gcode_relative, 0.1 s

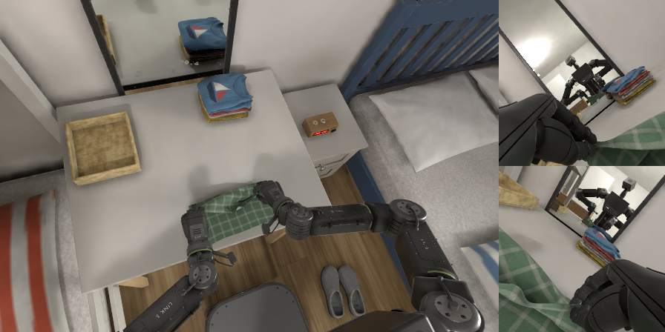R 501 -56 852, 27 14 -95, 96 0 27, 0, tips 13 35 102, 19 44 104, 5 42 103, -9 36 47, -18 35 43. L 497 138 898, 61 -13 -78, -78 7 -62, 0, tips 12 -33 105, 21 -41 105, 4 -39 105, -9 -36 47, -19 -35 43. Base. Camera 284 198 1748, 32 -27 -91, -35 -93 15

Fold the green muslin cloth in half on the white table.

T1 G91 G1 X-3.1 Y-2.9 Z3.9 A0.0 B-2.3 C-0.3 S0.1
T2 G91 G1 X-2.1 Y0.0 Z-1.4 A0.1 B-0.3 C-0.1 S0.4
